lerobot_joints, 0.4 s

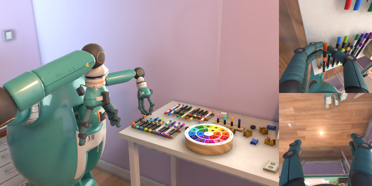R joints 107 77 -60 128 122 -99 0, 303 -189 334, 0 0 -100, 18 98 -1, 126, tips 0 -75 146, 12 74 147, -12 74 147. L joints -42 41 57 99 89 -89 127, 80 614 43, 34 -24 -91, 91 -17 38, 8, tips 0 12 145, 12 -13 146, -12 -13 147. Torso joints 478. Base. Camera 829 -924 764, -44 84 -33, 89 45 -5
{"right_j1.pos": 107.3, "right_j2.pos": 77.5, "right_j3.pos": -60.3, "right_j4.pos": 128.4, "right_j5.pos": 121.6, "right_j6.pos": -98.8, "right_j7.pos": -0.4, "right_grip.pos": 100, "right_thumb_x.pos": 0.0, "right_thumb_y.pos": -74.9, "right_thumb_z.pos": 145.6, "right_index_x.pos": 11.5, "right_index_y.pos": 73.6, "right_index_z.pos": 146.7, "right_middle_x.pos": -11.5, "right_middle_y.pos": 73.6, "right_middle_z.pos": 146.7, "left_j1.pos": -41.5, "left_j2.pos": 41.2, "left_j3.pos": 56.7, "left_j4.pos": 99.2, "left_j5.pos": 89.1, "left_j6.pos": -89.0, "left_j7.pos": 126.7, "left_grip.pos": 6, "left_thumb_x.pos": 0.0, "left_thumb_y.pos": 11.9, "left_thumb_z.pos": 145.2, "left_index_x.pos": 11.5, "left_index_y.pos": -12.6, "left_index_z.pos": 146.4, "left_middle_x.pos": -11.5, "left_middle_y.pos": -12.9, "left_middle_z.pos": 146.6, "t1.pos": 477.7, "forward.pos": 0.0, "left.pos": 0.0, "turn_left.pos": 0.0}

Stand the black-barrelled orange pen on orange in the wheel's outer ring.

{"right_j1.pos": 107.3, "right_j2.pos": 77.4, "right_j3.pos": -60.3, "right_j4.pos": 128.4, "right_j5.pos": 121.6, "right_j6.pos": -98.8, "right_j7.pos": -0.4, "right_grip.pos": 100, "right_thumb_x.pos": 0.0, "right_thumb_y.pos": -74.9, "right_thumb_z.pos": 145.6, "right_index_x.pos": 11.5, "right_index_y.pos": 73.6, "right_index_z.pos": 146.8, "right_middle_x.pos": -11.5, "right_middle_y.pos": 73.6, "right_middle_z.pos": 146.8, "left_j1.pos": -39.0, "left_j2.pos": 44.7, "left_j3.pos": 59.2, "left_j4.pos": 100.7, "left_j5.pos": 94.6, "left_j6.pos": -91.5, "left_j7.pos": 121.7, "left_grip.pos": 0, "left_thumb_x.pos": 0.0, "left_thumb_y.pos": 6.4, "left_thumb_z.pos": 142.9, "left_index_x.pos": 11.5, "left_index_y.pos": -8.0, "left_index_z.pos": 144.8, "left_middle_x.pos": -11.5, "left_middle_y.pos": -7.0, "left_middle_z.pos": 144.6, "t1.pos": 477.7, "forward.pos": -0.1, "left.pos": 0.0, "turn_left.pos": 0.0}
